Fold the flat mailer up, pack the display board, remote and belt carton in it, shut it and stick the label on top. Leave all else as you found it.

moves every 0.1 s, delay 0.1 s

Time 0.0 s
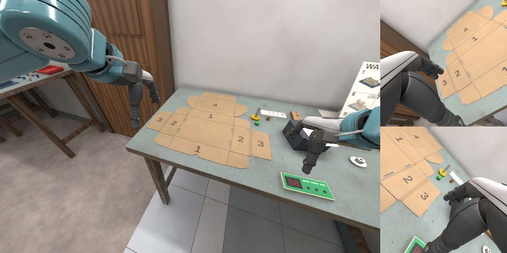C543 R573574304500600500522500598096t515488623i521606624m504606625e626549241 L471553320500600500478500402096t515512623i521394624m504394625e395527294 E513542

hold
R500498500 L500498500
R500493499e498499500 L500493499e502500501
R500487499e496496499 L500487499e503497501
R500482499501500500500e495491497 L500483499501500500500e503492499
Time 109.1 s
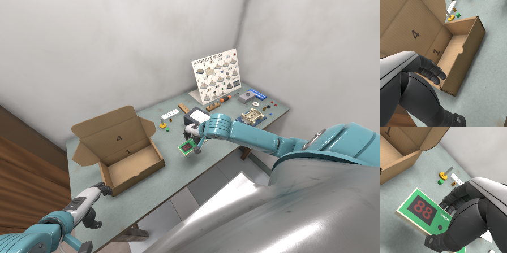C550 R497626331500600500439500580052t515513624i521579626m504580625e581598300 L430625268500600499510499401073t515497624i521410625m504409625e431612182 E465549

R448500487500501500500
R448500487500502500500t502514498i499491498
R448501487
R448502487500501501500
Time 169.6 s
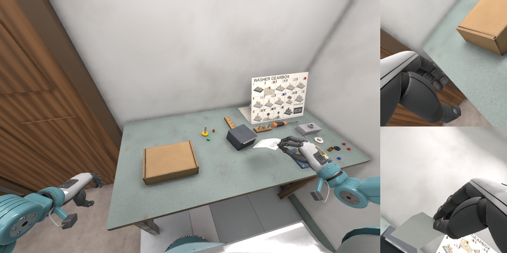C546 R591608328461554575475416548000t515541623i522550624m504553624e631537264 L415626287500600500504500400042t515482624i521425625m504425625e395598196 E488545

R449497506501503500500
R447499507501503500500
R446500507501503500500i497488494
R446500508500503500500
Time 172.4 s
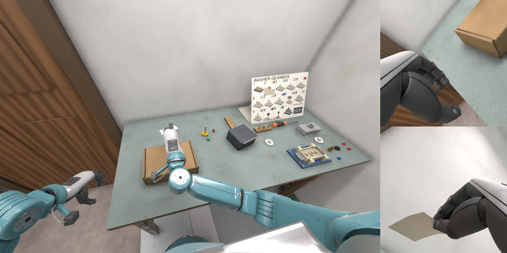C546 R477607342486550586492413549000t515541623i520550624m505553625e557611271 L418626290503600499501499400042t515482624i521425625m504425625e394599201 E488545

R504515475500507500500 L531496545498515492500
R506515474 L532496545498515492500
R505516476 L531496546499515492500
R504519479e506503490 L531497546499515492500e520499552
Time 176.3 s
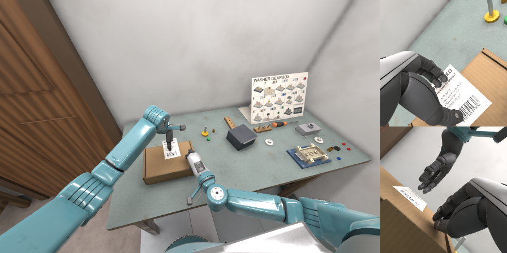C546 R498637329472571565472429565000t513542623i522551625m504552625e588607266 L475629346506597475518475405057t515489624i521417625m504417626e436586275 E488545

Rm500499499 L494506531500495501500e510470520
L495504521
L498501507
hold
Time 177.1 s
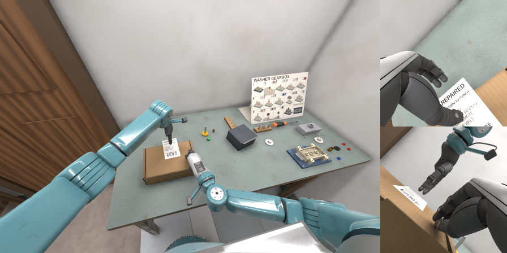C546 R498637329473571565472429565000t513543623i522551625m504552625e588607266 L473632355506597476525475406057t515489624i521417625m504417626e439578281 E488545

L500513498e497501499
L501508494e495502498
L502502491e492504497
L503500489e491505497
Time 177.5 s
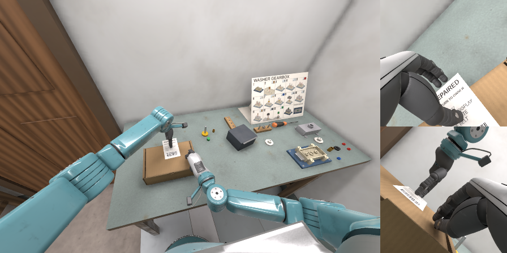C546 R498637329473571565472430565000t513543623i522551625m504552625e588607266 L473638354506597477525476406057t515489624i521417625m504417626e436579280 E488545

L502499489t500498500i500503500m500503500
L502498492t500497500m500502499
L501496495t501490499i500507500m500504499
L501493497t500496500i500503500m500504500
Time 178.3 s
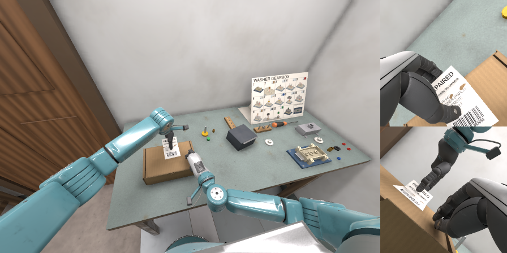C546 R498637329473571565472429565000t513543623i522551625m504552625e588607266 L474633349506597477525476406036t515477623i521427625m504424625e432581279 E488545

L500494500m500500501
L500496501t501491499i500506499m500502500
L500498502t500497500i500504500m500504500
L500500502t500498500i500504500m500505500
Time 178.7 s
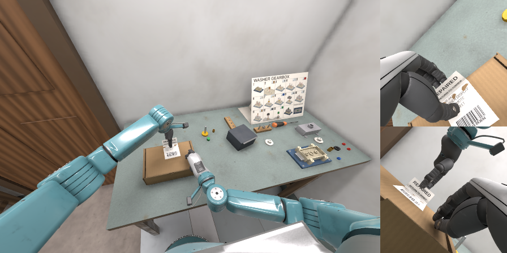C546 R498637329473571565472429565000t513543623i522551625m504552625e588607266 L474631349506597477525476406033t516476624i521429625m504426625e431580279 E488545

L500500502t499499501i500503501m500505500
L499501503i500504500m500505500
L499501503t500497500i500505500m500505500
L499501503t500496500i500505500m500505500
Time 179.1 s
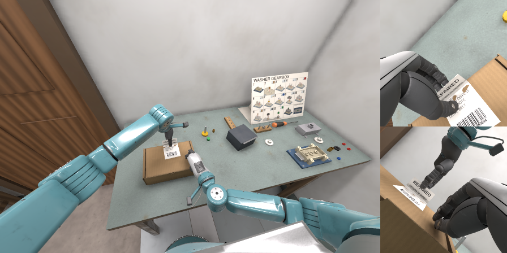C546 R498637329473571565472429565000t513543623i522551625m504552625e588607266 L474632350506597477525476406023t515472624i521435625m504434625e432579280 E488545

L499500503t500496500i500505500m500505500
L499501504t500496500i500505500m500505500
L500501504t500496500i500505500m500505500
L500501503t500496500i500505500m500505500
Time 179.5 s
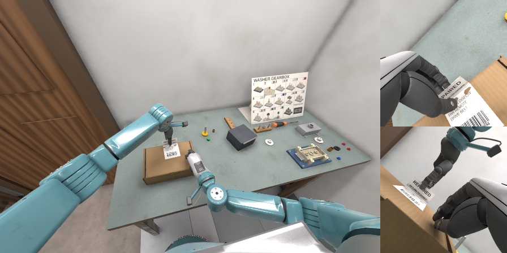C546 R498637329473571565472429565000t513543623i522551625m504552625e588607266 L474632351506597477525476406014t515468624i521441625m504439625e433579280 E488545

L499500503t500496500i500506500m500505500
Lt500496500i500506500m500505500
Lt500496500m500505500
L500501500t500496500m500504500
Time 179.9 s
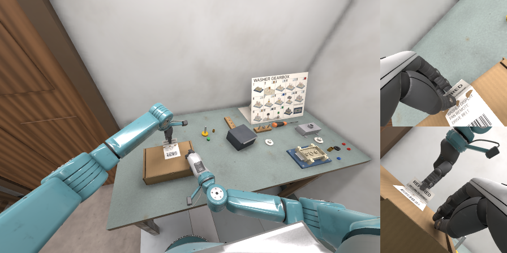C546 R498637329473571565472430565000t513543623i522551625m504552625e588607266 L473632352506597477525476406002t516464624i521447626m504445625e434578280 E488545

Lt500498500i500503499m500501500
Lt501490496i499509496m501503498
Lt502480492i499515494m501505497
L500500500t503475489i498518492m501507496
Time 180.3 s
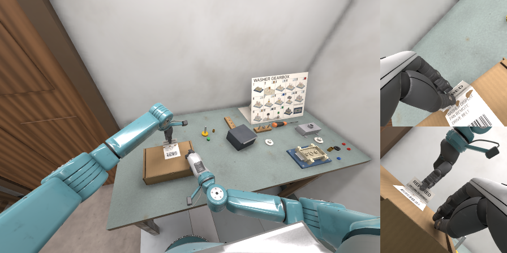C546 R498637329473571565472429565000t513543623i522551625m504552625e588607266 L473632352506597477525476406000t516461624i521449626m504449625e434578280 E488545

L501498499t502476489
L501496499t501475489i495518492m500506497
L501495499
Rt501501500 L500495499
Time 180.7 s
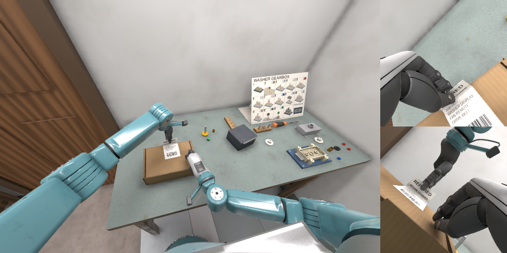C546 R498637329473571565472430565000t513543623i522551625m504552625e588607266 L474631352506597477525476406000t516460624i522451625m505450624e433578280 E488545

L500496499t503475489
L500496499
hold
hold
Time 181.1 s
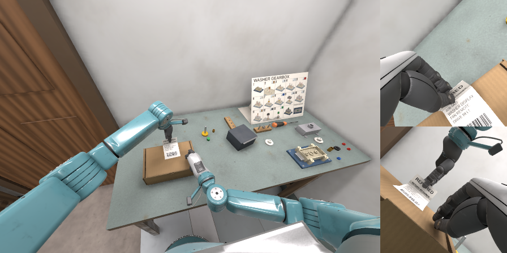C546 R498637329473571565472429565000t513543623i522551625m504552625e588607266 L474629352506597477525476406000t515460624i521451625m505450624e433578280 E488545

hold
L500494496t503478490i498515493
L501488492t503480492i498514494m500505498
L502487489t502481492i498513494m500504498
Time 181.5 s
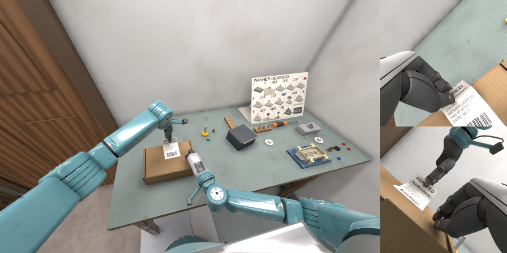C546 R498637329472571565472429565000t513543623i522551625m504552625e588607266 L474628351506597477525476406000t516460624i521451625m505450624e432578280 E488545

L503487488t502482493i498513494
L503485488t501483493i496510495
L503484488i497508496
L502483488t505483494i500508497
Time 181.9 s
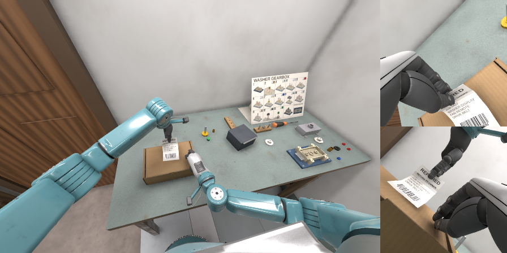C546 R498637329473571565472429565000t513543623i522551625m504552625e588607266 L475622346506597477525476406000t514461624i519452625m504449625e429578280 E488545

L502483488i499510496
L503484488
L503485486t503485494e494496501
L503488482e490494501
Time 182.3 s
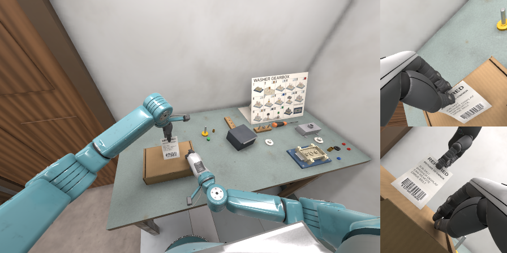C546 R498637329473571565472429565000t513543623i522551625m504552625e588607266 L476614340506597477525476406000t516461624i523451625m504449625e426577279 E488545

Ri500498500 L503492478i497510496e487494500
L504493476e487493500
Rt501500499 L503494477e488493500
Rt501501499 L501497486e493495500
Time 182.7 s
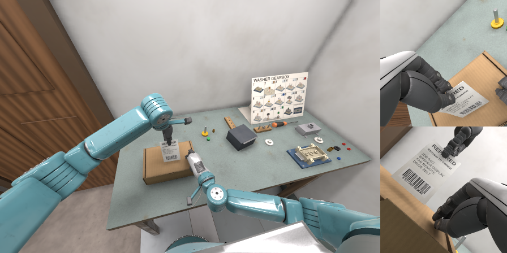C546 R498637329473571565472429565000t514543623i522551626m504552625e588607266 L478610331506597477525476406000t515461624i522451625m504449625e420575279 E488545

Le498498501
Rt501501500
hold
L500501501498499500500
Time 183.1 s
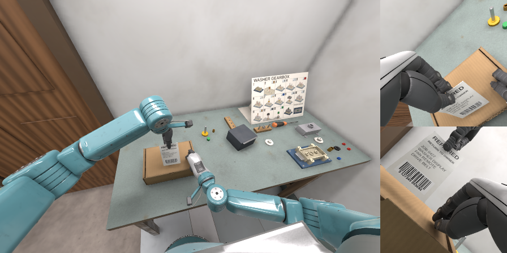C546 R498637329473571565472430565000t513542623i522551626m504552625e588607266 L478610328506597477525476406000t515461624i522451625m504449625e420574279 E488545

L499505503492498498500e501492504
Ri499498499 L498510505487496496500e501485507
L497513507486496496500e502486507
L497515507489497496500e505494504
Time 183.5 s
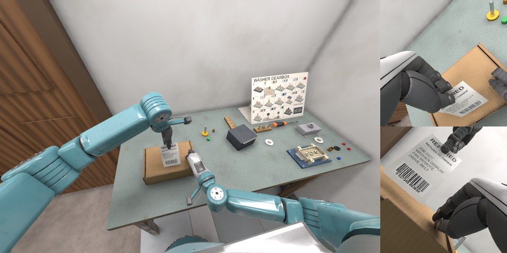C546 R498637329473571565472429565000t513542623i522550626m504552625e588607266 L477613329511593465527463411000t515461624i522451625m504449625e421570282 E488545

Ri500498499 L497516508493499497500t504484495
L498516510496500499500
L498517511497500499500
L497517512498500499500
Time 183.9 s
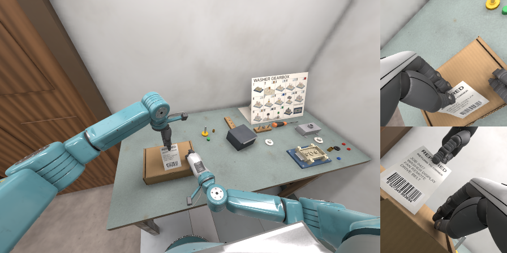C546 R498637329473571565472429565000t513542623i522551625m504552625e588607266 L476619333514588455527453416000t516461624i522451625m504449625e424570282 E488545

L496517513498500499500
L497516512
L498516512499500500500
L498516511
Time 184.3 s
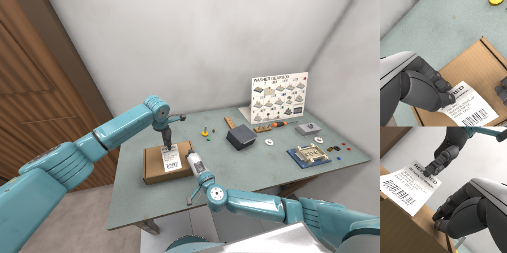C546 R498637329473571565472430565000t513542623i522551625m504552625e588607266 L475626338515587453527450418000t516461625i522451625m504449625e429571283 E488545

L498515510
L498513508
L498508505
hold
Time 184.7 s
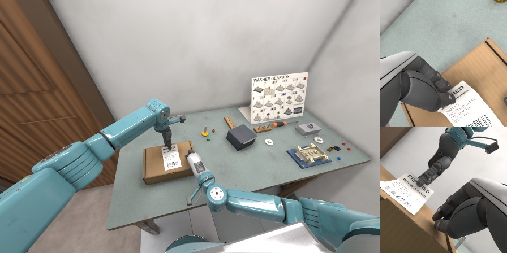C546 R498637329473571565472430565000t513542623i522551625m504552625e588607266 L474632342515586452527449418000t516461625i522451625m504449625e433572284 E488545

hold
hold
R494490496500498500500
R487481492500495500500
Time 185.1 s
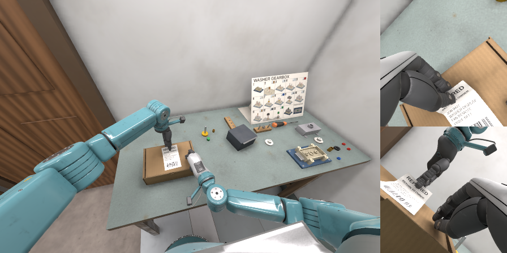C546 R497637329472571565472430565000t513542623i522551625m504552625e588607266 L474633342515587452527450418000t516461625i522451625m504449625e433572284 E488545

R476485490500495500500
R468495490500496500500
R467503491500497500500
R472508493500497500500t502502500
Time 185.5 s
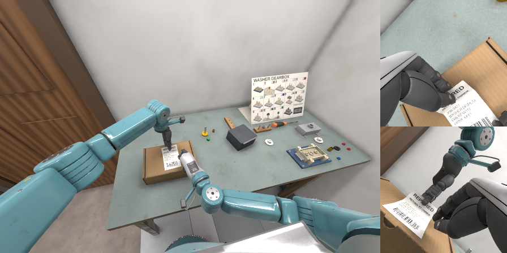C546 R486632325468571563468429563000t513542623i522551625m504552625e581609267 L474633342515587452527450418000t516461625i522451625m504449625e433572284 E488545

R483513495
R493516498
R498511499
Lt504484493
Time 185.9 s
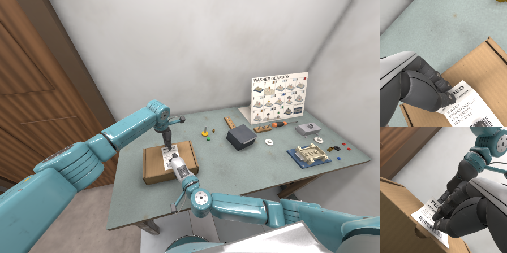C546 R480637323467571562467429563000t514542623i522551625m504552625e576611266 L474633342515587452527450418000t516461625i522451625m504449625e433572284 E488545

Rt502507497i499493497m500497499
Rt503513494i498488495m501495498
R501502500t502511495i499490496 Lt503488496i498508497m500503498
Rt501502499i499496499m500499500 Lt501496499i499502499m500501499
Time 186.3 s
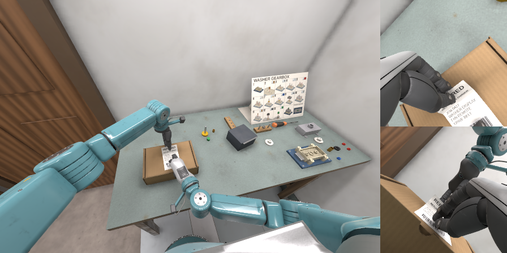C546 R480637323467571562467429563000t514545622i522550625m504552625e576611266 L474633342515587452527450418000t516461624i522451625m504450625e433572283 E488545

Rt501498501i500499500m499500500 Lt500501500i500499500m500499500
Lt500501500i501498501m500499500
Rt501498500 Lt500501500i501497501m500498500
Rt501504498i499494498m501497499 Lt500501500i500496501m500497500
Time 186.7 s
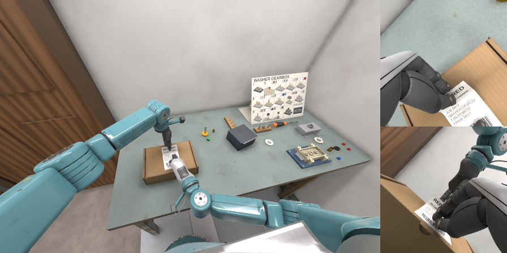C546 R480637323467571562467429562000t514545622i523552626m504552625e576611266 L474633342515587452527450418000t516463625i522451625m504449625e433572284 E488545

Rt502511494i498489495m501495497 Lt500505500i500492501m500494501
Rt502510496i498490496 Lt500510500i500485499m500489501
Rt501502499i499497498m500499499 Li500478498m500489500
Rt500497501i500501500m500501500 Lt500504500i500478497
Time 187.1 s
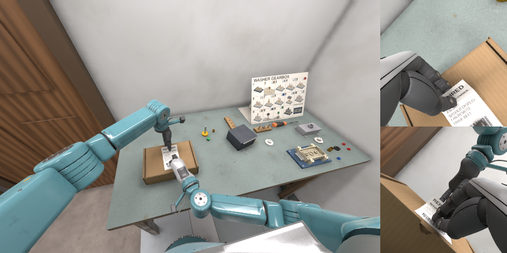C546 R480638323467571562467430563000t514545621i522549625m504551624e576611266 L474633342515587452527450418014t516470625i522443626m504439625e433572284 E488545

Li499490499m500497500
Rt500497501 Li499502501
Rt501500500i500497500m500498500 L500500501t499502500m500497501
Rt501507497i499492497m500496499 L499499506502500500500
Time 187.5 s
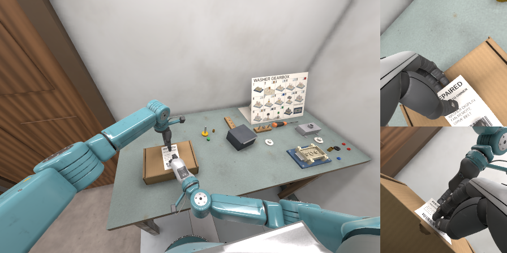C546 R480638323467571562467429563000t514544622i523552626m504553625e576611266 L474633342515587452527450418025t516472625i521430625m504434625e433572284 E488545

Rt502513494i498489495m500494497 L498497511504500501500m500498500
Rt501509496i498492497m500496498 L498496512507500502500
Rt501501500i499499500m500499500 L498494510510500503500
Rt500495501i499502501m500501500 L498491506513499504500
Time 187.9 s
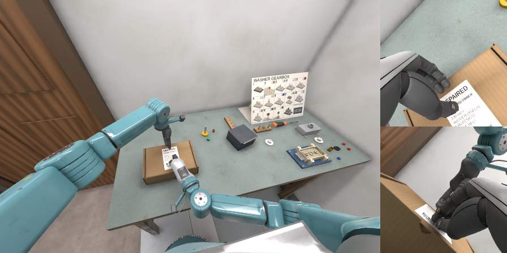C546 R480638323467571562467430563000t513546621i523548625m504551624e576611266 L473632346514589457527455415027t515474625i521432625m504432625e433571284 E488545

L500490502514500505500
L500493499509500503500
Rt501500500i500498499m500499500
Rt501508498i499493497m501496499
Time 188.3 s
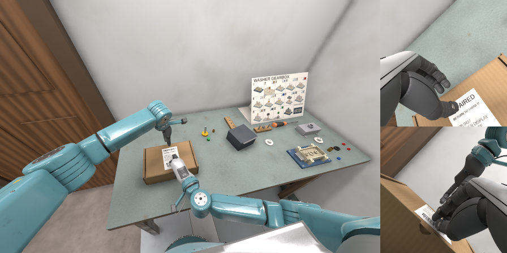C546 R480638323467571562467429563000t513543621i523551626m504552624e576611266 L473628348509596474530472409027t515474625i521432625m504432625e427572282 E488545

Rt502513494i499490495m501494497 L500500501500500500500
R501498500t501509496i499493497m500496498
R507485497500501500500t501497500i500503500m499505500 L500500500
R516474495500502500500t499475504i501522504m500517502
